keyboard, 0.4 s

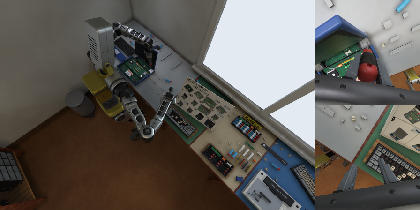R 56 1095 511, 1 97 26, 100 0 -5, 48. L -91 1076 934, 1 100 0, 1 0 -100, 32. Base. Camera 1268, -2 91 41, 100 2 0

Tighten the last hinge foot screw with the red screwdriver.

L> a1 w1 q45 x2
